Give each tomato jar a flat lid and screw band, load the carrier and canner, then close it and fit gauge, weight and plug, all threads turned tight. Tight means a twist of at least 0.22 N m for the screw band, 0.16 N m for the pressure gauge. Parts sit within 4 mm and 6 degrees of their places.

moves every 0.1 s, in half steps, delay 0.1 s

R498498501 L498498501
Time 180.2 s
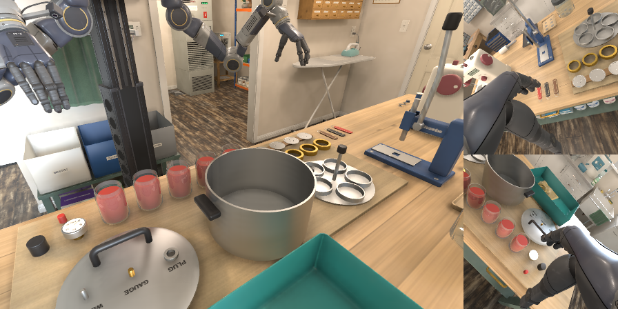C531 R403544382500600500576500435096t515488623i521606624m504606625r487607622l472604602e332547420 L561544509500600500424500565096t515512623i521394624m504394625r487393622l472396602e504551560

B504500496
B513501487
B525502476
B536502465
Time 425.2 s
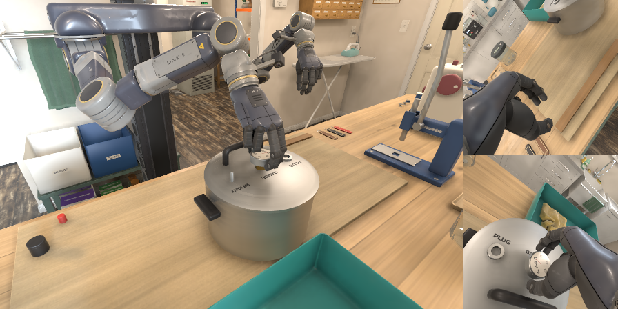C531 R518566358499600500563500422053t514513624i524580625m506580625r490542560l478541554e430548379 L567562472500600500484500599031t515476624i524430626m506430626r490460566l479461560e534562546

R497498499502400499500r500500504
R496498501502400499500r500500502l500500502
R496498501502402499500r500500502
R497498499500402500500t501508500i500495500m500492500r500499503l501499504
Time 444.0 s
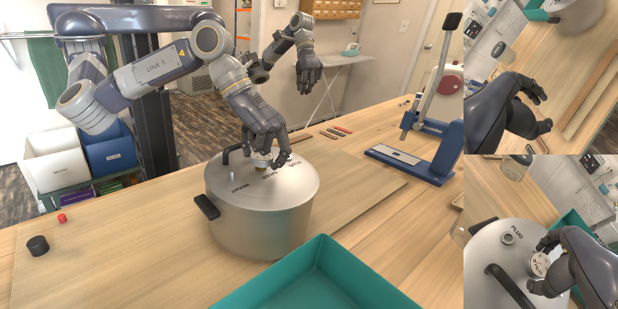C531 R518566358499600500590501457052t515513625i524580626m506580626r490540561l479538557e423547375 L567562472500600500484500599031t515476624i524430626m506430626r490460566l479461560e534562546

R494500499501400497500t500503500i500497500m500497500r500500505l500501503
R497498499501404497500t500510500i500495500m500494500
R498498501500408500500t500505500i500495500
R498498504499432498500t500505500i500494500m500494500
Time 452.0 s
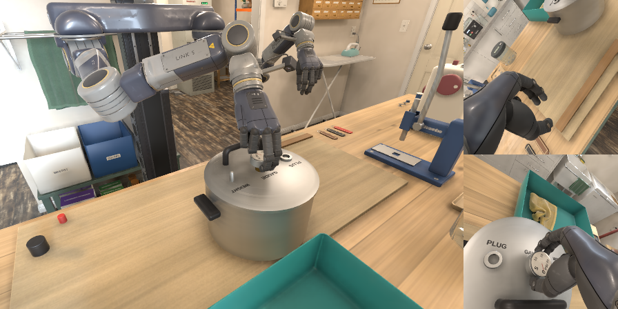C531 R518567358501600500520500402040t511519624i525573625m506574625r490542556l478541551e437541382 L567562472500600500484500599031t515476624i524430626m506430626r490460566l479461560e534562545

R497508499501520502500t513523495i497490498m500490498r500502499
hold
Rt516523495m499489497
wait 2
R496508501500496500500
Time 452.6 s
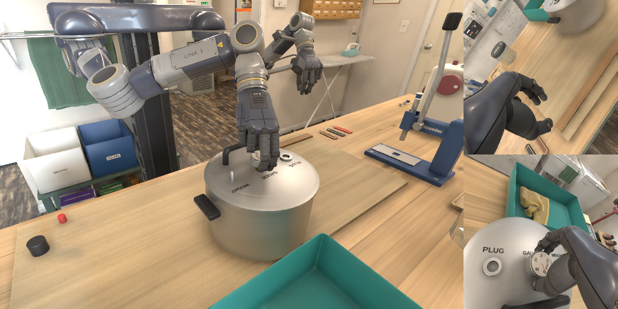C531 R518567358500600500513500401040t511519624i525573625m506575625r490543556l478541551e439540383 L567562472500600500484500599031t515476624i524430626m506430626r490460566l479461560e534562545

R496508501500490500500t512518497i498492499m500492498
R497508499501492502500t503506500i499497500m500497500
R497508499501496502500t498499500i500501500m500501500
R498506501t498498500i500502500m500503500
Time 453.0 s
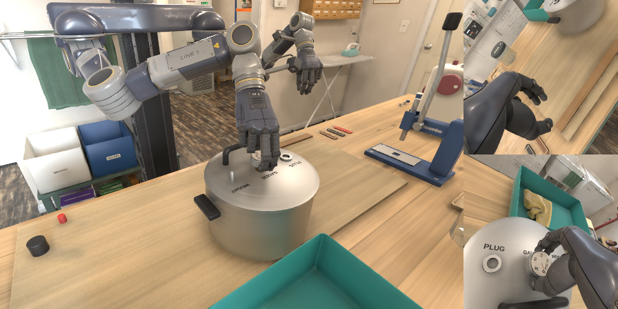C531 R518567358500600500520500402042t512518624i525574626m505575625r490543556l478541551e437541382 L567562472500600500484500599031t515476624i524430626m506430626r490460566l479461560e534562545

R498502501501494502500t499498500i500503500m500504500e496498498
R496488501500454500500t499497500i500504500m500504500e467498476
R494474502500412500500t502495500i500506500m501504500r500498504l500500503e437510463
R493470500502394499500t503496500l500499503e436510466
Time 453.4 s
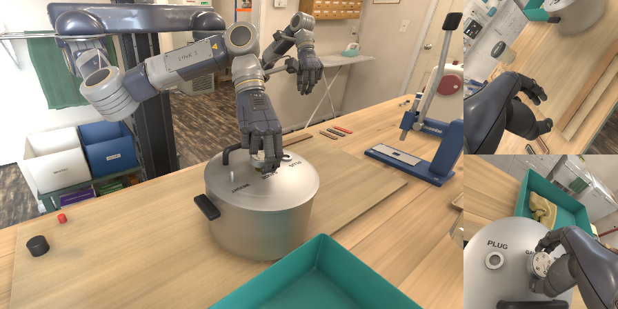C531 R518567358499600500542500409049t511514625i525578626m505579625r490543556l478541551e430541377 L567563472500600500484500599031t515476624i524430626m506430626r490460566l479461560e534562546

R493468500502398499500t503498500i499502500r500498507l501498506
R487454499499436498500t502500500r500500504l500499504
R473444496r500500504
R436460490t501501500l500500502
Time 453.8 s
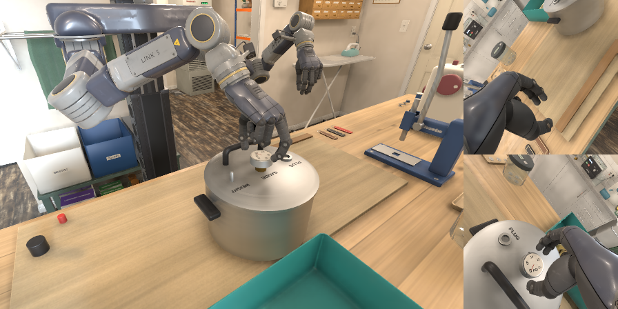C531 R516558357500600499585500448054t514512624i524581626m506581625r490541563l478540557e422540374 L567562472500600500484500599031t515476624i524430626m506430626r490460566l479461560e534562546

R398486481502504499500t501505500i500496500m500496500r500499503l501499503e421516476
R382514475502506499500t501505500i500495500m500495500e405534479
R382532475502506499500t501502500i500499500m500499500e404546489
R389542478501506502500t501509499i500496499m500496499r500500499l500500499e406552500
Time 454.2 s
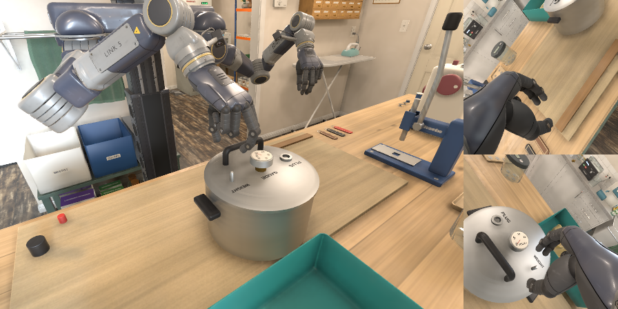C531 R495557353500600499584499446046t515516625i524577626m506577625r490540566l479539560e403547370 L567562472500600500484500599031t515476624i524430626m506430626r490460566l479461560e533562546

R393544480501504502500t500503500i500498500m500498500r499500500l500500499e407552509
R391544481501504502500t500510498i500494499m500495499r500500498l500501498e408552518
R390544479501506502500t500497500i500501500m500501500r500500501l500500501e410552527
R390544479500506500500e413550536
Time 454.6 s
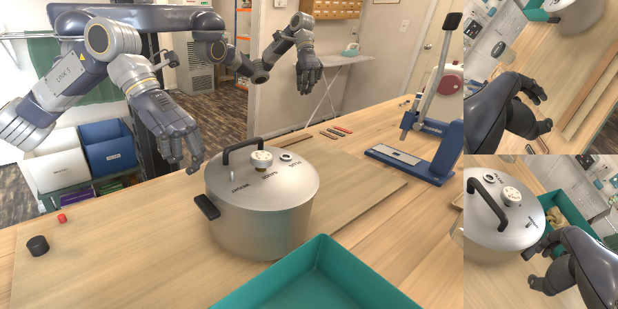C531 R472567349500600500582500442036t515523624i524573625m506574624r490540565l479539558e382559374 L567562472500600500484500599031t515476624i524430626m506430626r490460566l479461560e533562546

R390544479500504500500t500494501m500502501e418550543
R392544478501504502500m500501501e424546548
R392544478501504502500e430544554
R393544480500504500500e436540559
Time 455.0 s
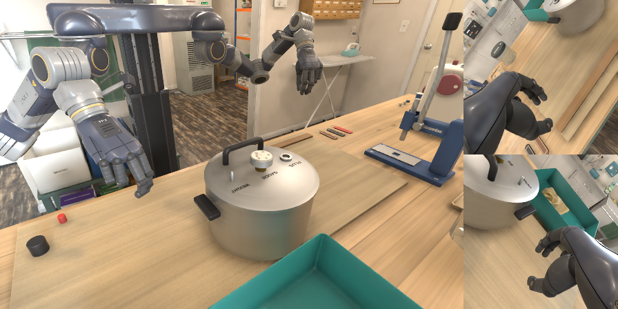C531 R448577344500600500580500439044t515517624i524576625m506576625r490540566l478539560e365570385 L567562472500600500484500599031t515476624i524430626m506430626r490460566l479461560e534562546

R393544480500504500500
R392542478500506500500
R392544478
R396542481501504502500
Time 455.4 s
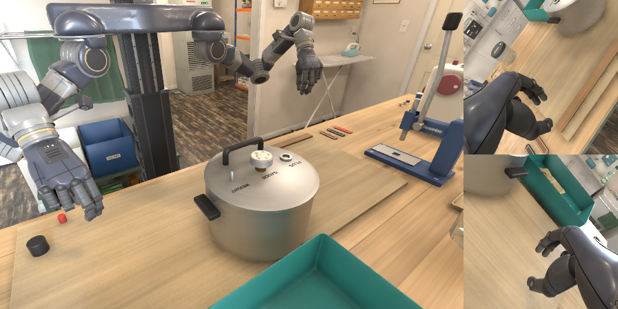C531 R424587339501600500577499437044t515517624i524576625m506577625r490540566l478539560e354578399 L567562472500600500484500599031t515476624i524430626m506430626r490460566l479461560e534562545

R404540482501504502500e471516550
R423532486500504500500e478510539
R446524491
R473512496
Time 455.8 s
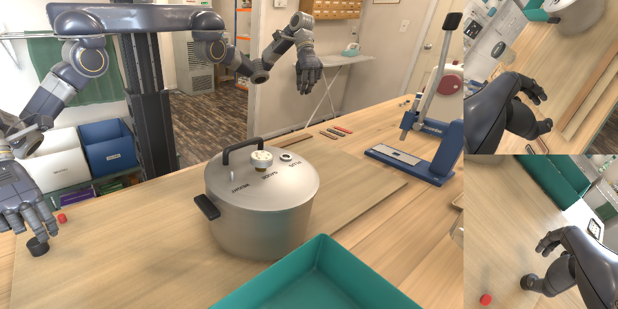C531 R406595335501600500576499435044t515517624i524576625m506577625r490540566l478539560e349582408 L567562472500600500484500599031t515476624i524430626m506430626r490460566l479461560e534562545

R493502500
hold
hold
R493514500498500501500
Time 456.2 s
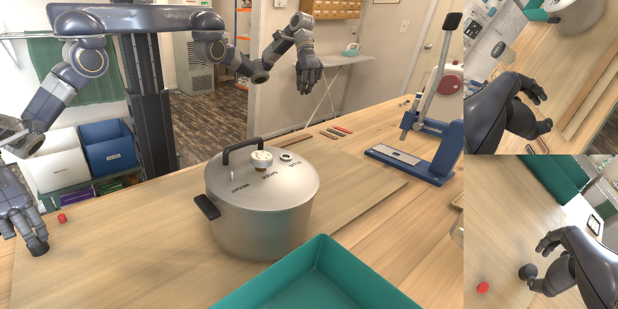C531 R404596335500600500576500435044t515517624i524576625m506577625r490540566l478539560e349582409 L567562472500600500484500599031t515476624i524430626m506430626r490460566l479461560e534562545

R487528499
R488532501
R496530501t500505500i500497500m500496500
R498524501t500513500i500489500m500488500
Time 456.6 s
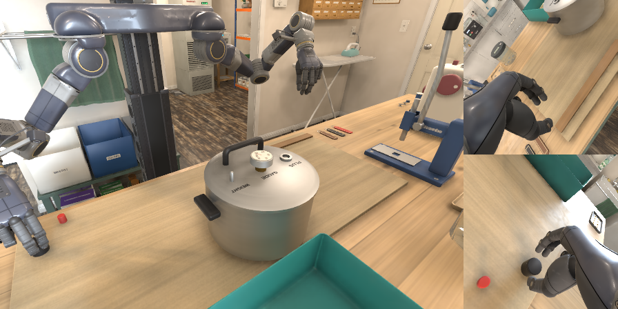C531 R402602335500600500576500435043t515518624i524575625m506576625r490540566l478539560e351585412 L567562472500600500484500599031t515476624i524430626m506430626r490460566l479461560e534562545

R498516501i500489500m500488500
Ri500489500m500488500
Rt500502499i499500500m500500499l500500499
R499500503t501510497i499499499m500499498r500500497l501501498
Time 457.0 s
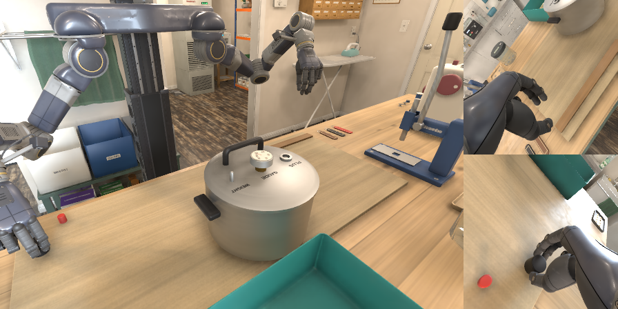C531 R402604335500600499576500435025t515525625i524566626m506565626r490540566l478539560e351586413 L567562472500600500484500599031t515476624i524430626m506430626r490460566l479461560e534562545

Rt502517495i499496498m500497497l501500497
Ri499493498m500494498r500500497l501501497
Rt501515496i499491498m500492497r500500497
Rt501514496r500500497l500500498
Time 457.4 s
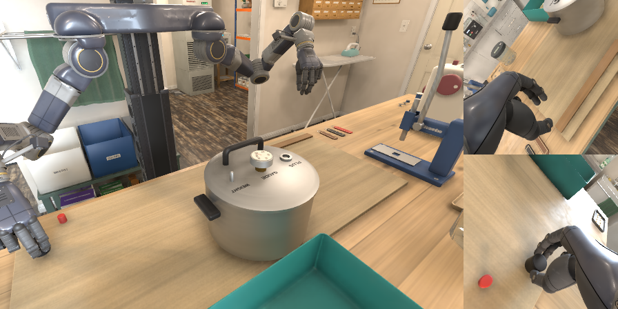C531 R402604335500600500576500435023t515529624i524568625m506566625r490540562l479540556e351586413 L567562472500600500484500599031t515476624i524430626m506430626r490460566l479461560e534562545

R500494500r500500497l500500498
R508470502i499491498r500500497l500500498
R522444504
R556438508r500501497l500501498e499468452
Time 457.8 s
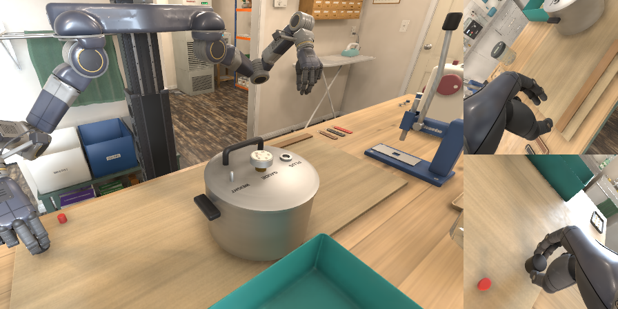C531 R405598335500600499576500435023t515529624i524567625m507566625r490540559l479540554e351584410 L567562472500600500484500599031t515476624i524430626m506430626r490460566l479461560e534562545

R587444512501500502500
R604450515
R605450514r499501499l500501498
R604452515
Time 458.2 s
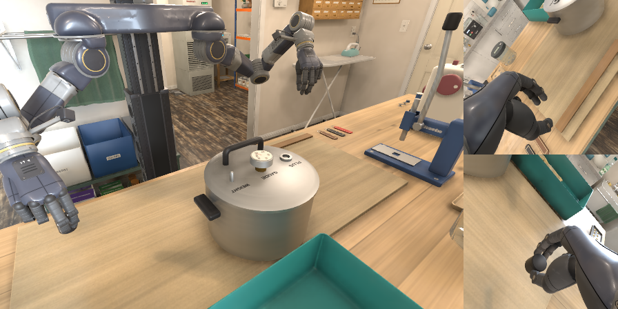C531 R426587337499600500576501435023t515529624i524567625m507566625r490541557l478541552e356577396 L567562472500600500484500599031t515476624i524430626m506430626r490460566l479461560e534562545

R604452515e548460435
R604450515t502515496r500502499e555454435
R603450513e564454438
R603452513499502498500e573454444
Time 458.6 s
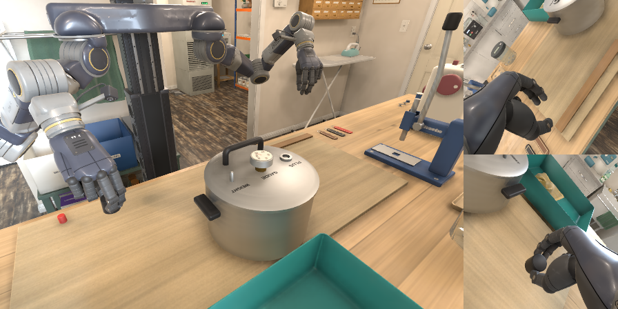C531 R449577340499600500576501435023t515529624i524567625m507566625r490543556l478542551e369567381 L567562472500600500484500599031t515476624i524430626m506430626r490460566l479461560e534562546

R604452515e579452452
R604452515e585448458
R602452516e588448466
R601452514e592448475
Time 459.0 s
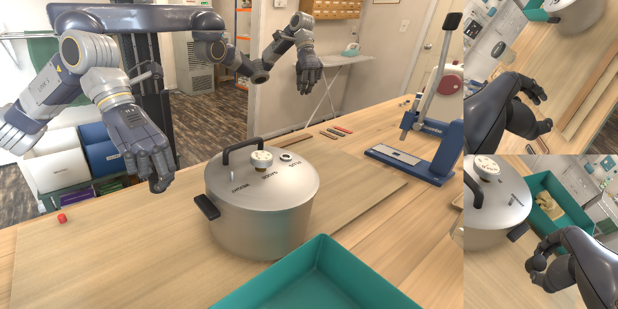C531 R472566343499600500575501434023t515529624i524567625m507566625r490543556l478542551e387556372 L567562472500600500484500599031t515476624i524430626m506430626r490460566l479461560e534562546

R603452513e595446484
R601460514e594448493
R595470513
R574488511
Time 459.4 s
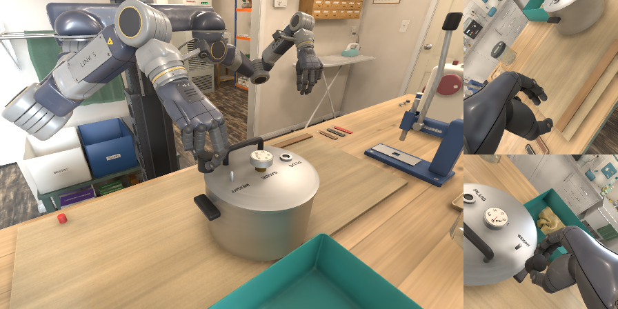C531 R495558346499600500575501434023t515529624i524567625m507566625r490543556l478542551e407545370 L567562472500600500484500599031t515476624i524430626m506430626r490460566l479461560e534562546

R550502507
R524506503
hold
hold
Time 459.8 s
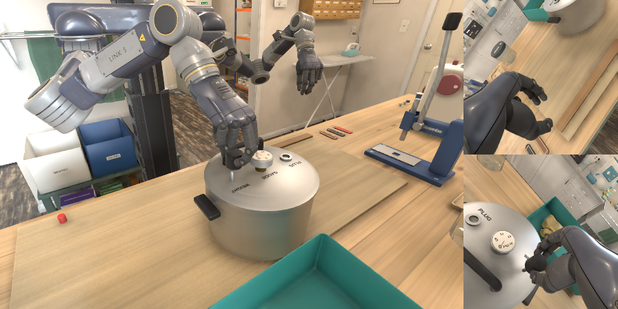C531 R503559347499600500575500434023t515529624i524567625m507566625r490543556l478542551e413543371 L567562472500600500484500599031t515476624i524430626m506430626r490460566l479461560e534562546

hold
hold
hold
R495512503
R491526504
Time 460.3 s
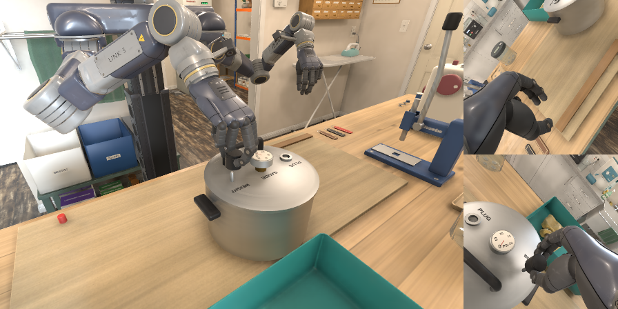C531 R503559347500600500575500434023t515529624i524567625m507566625r490543556l478542551e413544371 L567562472500600500484500599031t515476624i524430626m506430626r490460566l479461560e534562546

R491530504
R494526502
R497524502
R498522501
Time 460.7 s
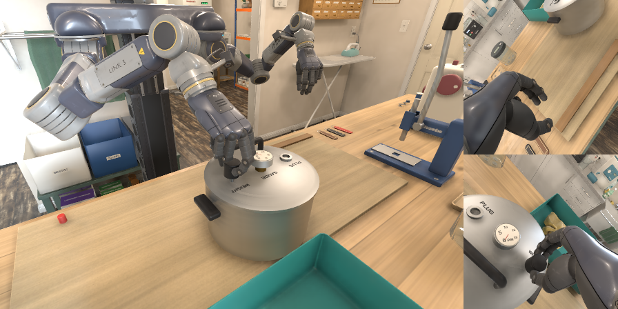C531 R502565347500600500575500434023t515529624i524567625m507566625r490543556l478542551e411549372 L567562472500600500484500599031t515476624i524430626m506430626r490460566l479461560e534562546

R498514501
hold
Rt503515496i499491497m499494498
hold
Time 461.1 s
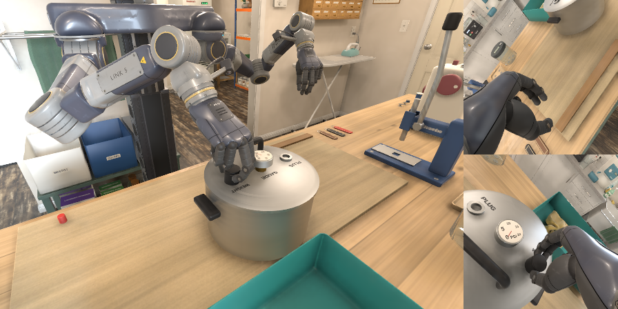C531 R502568347500600500575500434023t515529624i524567625m507566625r490543556l478542551e411550372 L567562472500600500484500599031t515476624i524430626m506430626r490460566l479461560e534562546

Rt502511497i499493498m500495499
Rt500504499i499498500m500499500
R496500501500498500500t499499500i500501500m501501500
Rt500498500i500502500m500503500
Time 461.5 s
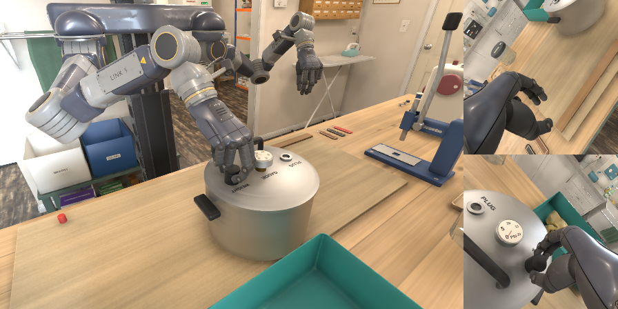C531 R502568347500600500575500434024t515528624i524568625m506565625r490543556l478542551e411550372 L567562472500600500484500599031t515476624i524430626m506430626r490460566l479461560e534562546

R497498499t500497500i500503500m500504500
R498488501t500496500i500504500m500505500
R497472502t500494500i500505500m500506500r500498504l500499504e502480496
R492452503r500499503l500499503e503466493
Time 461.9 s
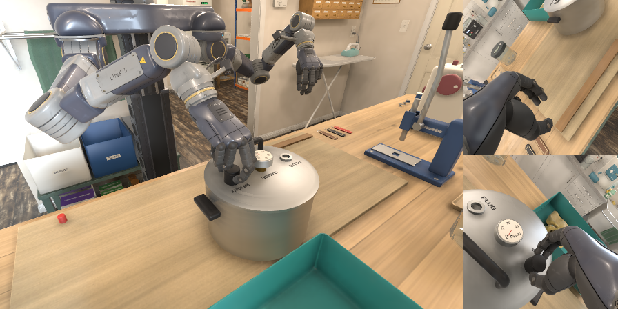C531 R502566347499600500576500435032t515524624i524572625m506571625r490543556l478542551e411548371 L567562472500600500484500599031t515476624i524430626m506430626r490460566l479461560e534562546

R479442502r500498506l501498505
R441462506l500500503
R403494507t500505500i500496500m500496500r500498506l501499505
R387522508t500505500
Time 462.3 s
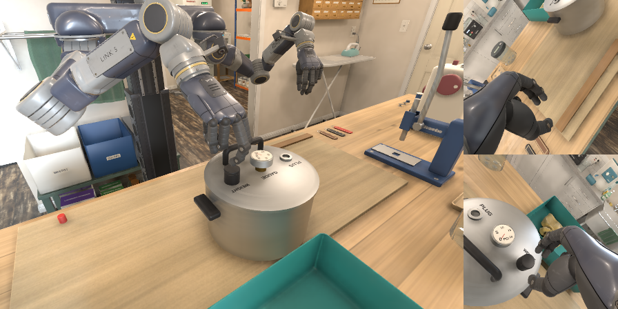C531 R494558348499600499576500435039t515520624i524574625m506574625r490541562l478540556e403547370 L567563472500600500484500599031t515476624i524430626m506430626r490460566l479461560e533562546

R386538509i500496500m500496500r500500503l501499503
R390546511t500501500i499500500m500500501e402556519
R394548511t500506499i499497499m500497499r500500499l500500499e403554528
R393548509t500501500i500499500m500499500r499500500l500501500e408556539
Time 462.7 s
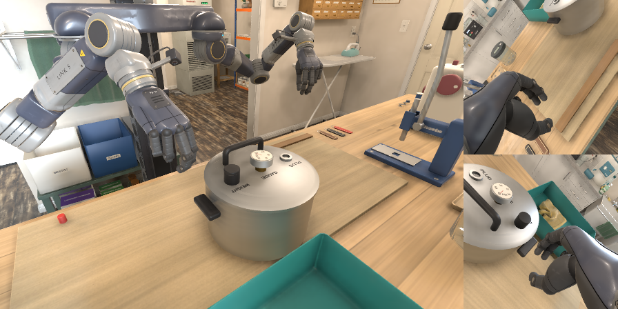C531 R470566350500600499576499435031t515525624i523570625m506570625r490540566l479539560e382559374 L567562472500600500484500599031t515476624i524430626m506430626r490460566l479461560e534562546

R393548509t500506499i500496500m500496499r500500499l500500499e413558550
R394548511t500498501i500502501m500500501r500500501l500500501e417556560
R394548511t500506499i500498500m500497499r500500499l500500499
R393546509t500497501i500500501m500501501r500500501l500500501
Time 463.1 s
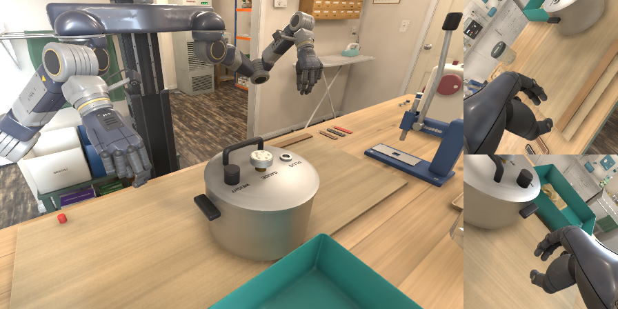C531 R447577352500600499576499435025t515528624i523569625m506567625r490540566l478539559e363572387 L567562472500600500484500599031t515476624i524430626m506430626r490460566l479461560e534562546

R393546509i500499500
R394546511501502502500
R396546509m500501500e458542595
R400544509t500499500e468536593
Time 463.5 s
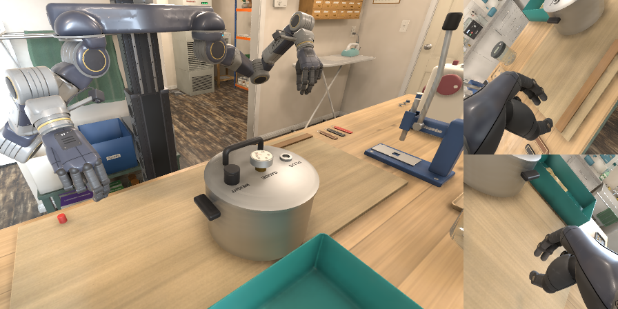C531 R423587354500600500575500434026t515526624i523568625m506568626r490540566l478539560e352584408 L567562472500600500484500599031t515476624i524430626m506430626r490460566l479461560e534562545

R405542508502500499500e481532587
R423534508
R447524507
R473512503
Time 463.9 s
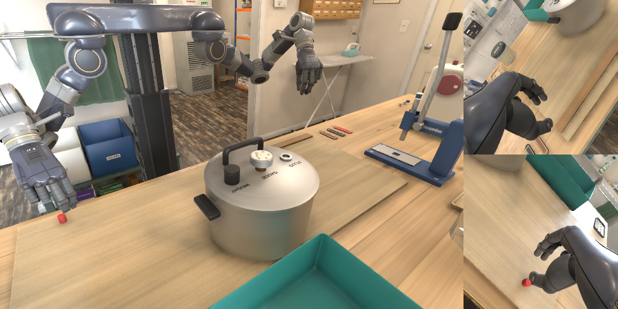C531 R405595356501600500575499434027t515526624i523568625m506568625r490540566l478539560e350590424 L567562472500600500484500599031t515476624i524430626m506430626r490460566l479461560e534562545

R491502501
hold
hold
R493514500
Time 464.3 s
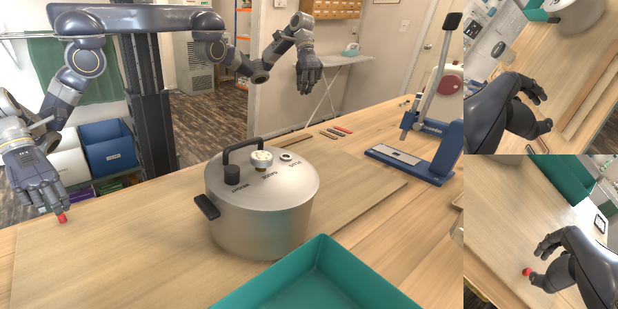C531 R403596356500600500575500434028t515526624i523568625m506568625r490540566l478539560e350590424 L567562472500600500484500599031t515476624i524430626m506430626r490460566l479461560e534562545

R488528501498498501500e519520518
R491532501e535530520
R496528501t500504500i500496500m500495500e540530517
R498522501t500505500i500495500e535522513
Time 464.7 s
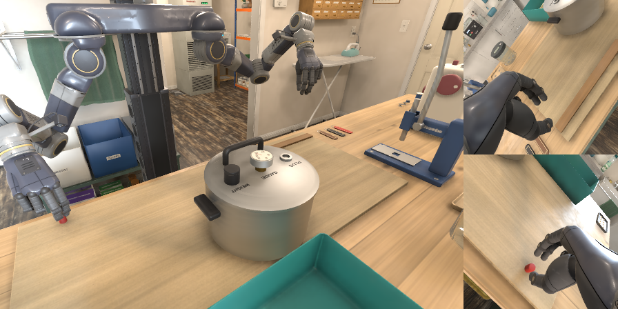C531 R402602356500600500576500435027t515526624i523568625m506568625r490540566l478539560e356595429 L567562472500600500484500599031t515476624i524430626m506430626r490460566l479461560e534562545

R498516501t500505500i500495500m500495500e524516508
R498508501t500505500i500495500m500495500e514508503
Rt500504500i500495500m500495500
Rt500504500i500495500m500494500
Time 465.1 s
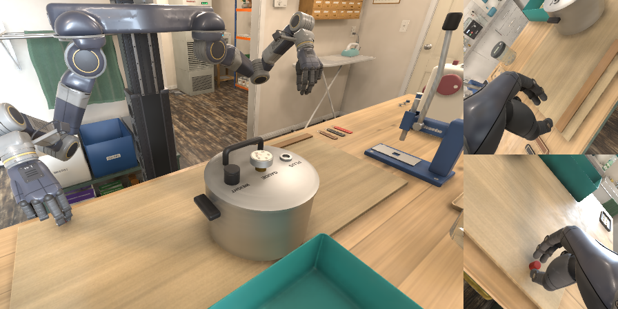C531 R402605355500600500576500435014t515532624i523561625m506561626r490540566l478539560e359597430 L567562472500600500484500599031t515476624i524430626m506430626r490460566l479461560e534562545

R498500501t500505500i500495500m500494500
Rt500500499i500500499m500494500
Rt500505499i500498499m500498499
Rt501512496i499495498m500496497r500500498l501500498
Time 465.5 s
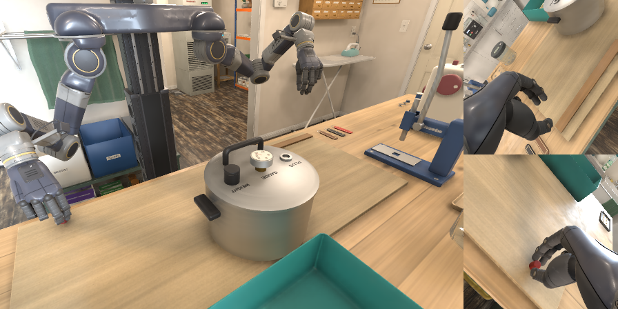C531 R402605355500600500576500435010t515532625i524558625m506556626r490540566l478539560e359597430 L567562472500600500484500599031t515476624i524430626m506430626r490460566l479461560e534562545

R501494502t501515496i499494499r500500497
R511468502t501513496i499494498m499495497r500500497l501500497e495492474
R527440504i499493498m499494497r500500497e487480451
R559432506r500500497l501500497e479466432
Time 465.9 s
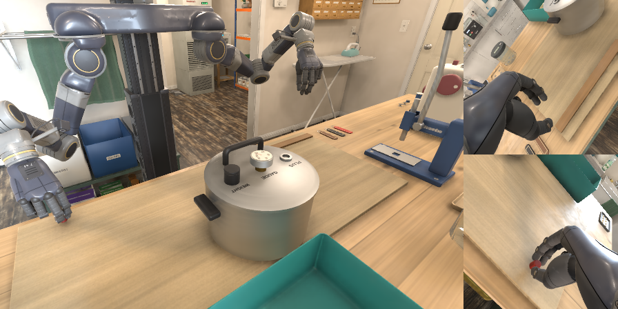C531 R404600356500600500576500435008t515535624i524558626m506557625r490540563l479539557e358595424 L567562472500600500484500599031t515476624i524430626m506430626r490460566l479461560e534562545

R592436511t502512496r500500497e485458416
R609442512e503456404
R611444512t502514496i498492497m500494497r500500497l500500498
R610442513t502515495i498491497m500493497l500500498
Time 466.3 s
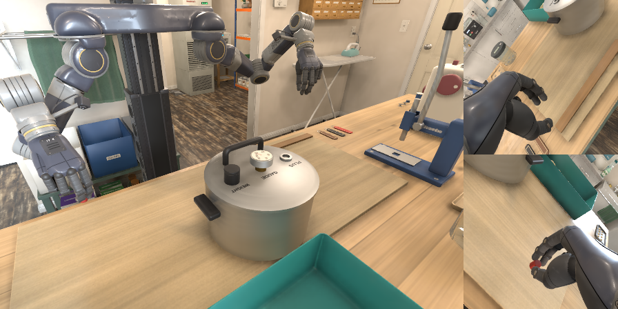C531 R424587357499600500576500435007t515535624i524558626m506556625r490540560l479539555e358585404 L567562472500600500484500599031t515476624i524430626m506430626r490460566l479461560e534562545

R607442513t502516494i498490496r500501497l500500498
R607442513l500501498
R610442513m500492496e579432413
R610442513e590428426
